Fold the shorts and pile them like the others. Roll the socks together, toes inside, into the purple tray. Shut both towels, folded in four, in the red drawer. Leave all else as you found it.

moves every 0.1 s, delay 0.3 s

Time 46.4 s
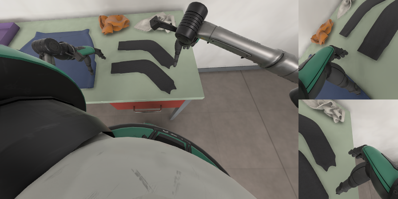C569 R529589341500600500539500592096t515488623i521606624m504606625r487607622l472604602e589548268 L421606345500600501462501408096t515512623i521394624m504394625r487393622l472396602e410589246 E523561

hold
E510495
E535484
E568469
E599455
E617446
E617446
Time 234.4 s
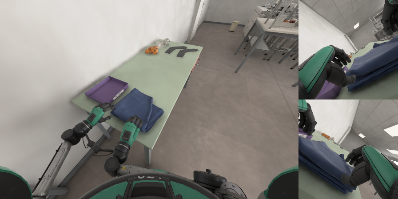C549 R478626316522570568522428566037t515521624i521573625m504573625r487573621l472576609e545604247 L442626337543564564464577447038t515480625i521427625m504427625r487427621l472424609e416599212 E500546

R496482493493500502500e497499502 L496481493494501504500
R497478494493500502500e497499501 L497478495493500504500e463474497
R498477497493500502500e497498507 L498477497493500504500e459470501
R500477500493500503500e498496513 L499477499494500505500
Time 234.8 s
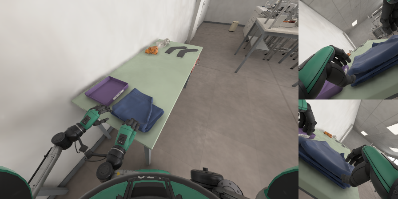C549 R475623310521573565523432570037t515521624i521573625m504573625r487573621l472576609e544603249 L438623330541568561462574444038t515480625i521427625m504427625r487427621l472424609e410594206 E500546

R501478502492500503500e498496513 L500479502493500505500
R502479503491500502500e497495514 L501479504493500505500
R503479505492500502500e497493517 L503479505493500505500
R503479507492500502500e499492520 L504479506493500504500e468453527
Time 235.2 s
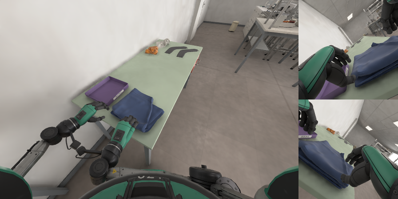C549 R473615308518580557525441576037t515521624i521573625m504573625r487573621l472576609e543602251 L437615328537576554458565437038t515480625i521427625m504427625r487427621l472424609e394582207 E500546

R504481508492500502500e499491520 L506480507494500503500e484476520
R504483508493500502500e498494514 L505483508494500503500e495495514
R504487506495500502500e498497506 L504486507495500503500e498500512
R503490505497500501500e498499501 L503490505497500503500e498499509
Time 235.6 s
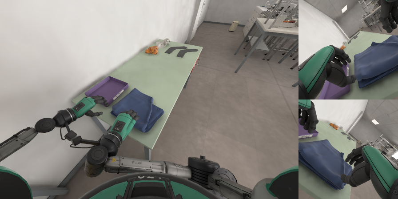C549 R474606309515587547527451583037t515521624i521573625m504573625r487573621l472576609e542600258 L438606329531583546453556432038t515480625i521427625m504427625r487427621l472424609e377561217 E500546

R502494503498500501500 L501494503
L500498501499500500500
hold
hold
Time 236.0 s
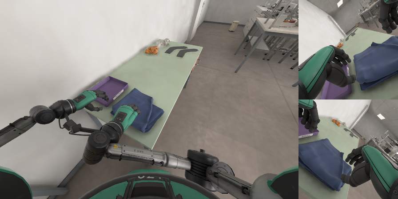C549 R476600312512592538528460587037t515521624i521573625m504573625r487573621l472576609e541598262 L439599332527588539450547428038t515480625i521427625m504427625r487427621l472424609e376560222 E500546

hold
B500495504
B500486510
B501475516
B502465522
